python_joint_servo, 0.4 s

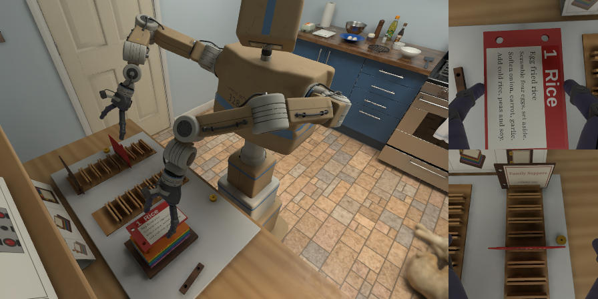R joints 127 55 -123 115 -60 -14 -120, 498 -362 201, 60 -1 -80, -5 -100 -2, 126, tips 0 -92 135, 0 91 135. L joints 110 -7 -127 58 -55 11 -108, 587 82 142, 45 0 -89, 0 -100 0, 98, tips 0 59 146, 0 -56 147. Torso joints 551. Base. Camera 743 478 786, -55 -50 -67, -70 72 4
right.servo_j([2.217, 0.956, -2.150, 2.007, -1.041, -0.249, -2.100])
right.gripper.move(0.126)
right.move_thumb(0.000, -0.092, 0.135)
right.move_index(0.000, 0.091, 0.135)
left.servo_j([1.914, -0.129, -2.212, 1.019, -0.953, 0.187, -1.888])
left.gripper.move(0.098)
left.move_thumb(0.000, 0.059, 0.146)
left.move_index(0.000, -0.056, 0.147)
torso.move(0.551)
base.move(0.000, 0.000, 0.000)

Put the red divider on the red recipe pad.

right.servo_j([2.081, 1.023, -2.171, 2.012, -0.909, -0.376, -2.249])
left.servo_j([1.881, -0.132, -2.220, 1.018, -0.939, 0.156, -1.882])
left.gripper.move(0.083)
left.move_thumb(0.000, 0.052, 0.147)
left.move_index(0.000, -0.046, 0.147)
